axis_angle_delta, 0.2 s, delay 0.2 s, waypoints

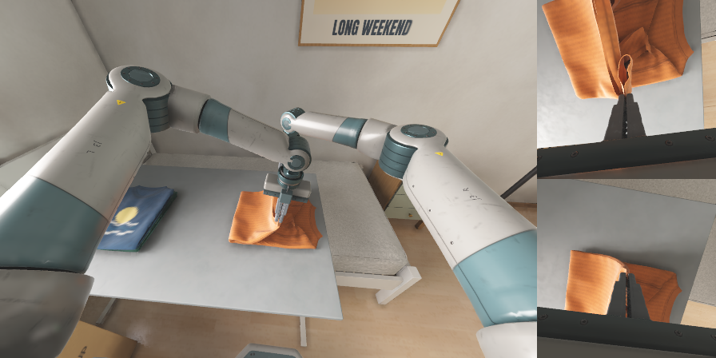R 761 11 169, 10 12 -99, 7 -99 -11, 4. L 522 9 170, 0 12 -99, -7 -99 -12, 3. Base. Camera 141 9 666, 76 7 -65, 9 -100 0

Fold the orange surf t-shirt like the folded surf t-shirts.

right position: 0.1 -4.1 -4.1; rotation: 0.74 0.19 0.65 4.7; gripper: 0.0
left position: 0.0 -4.2 -4.1; rotation: 0.86 0.10 -0.50 4.0; gripper: 0.0
base: 0.0 0.0 0.0
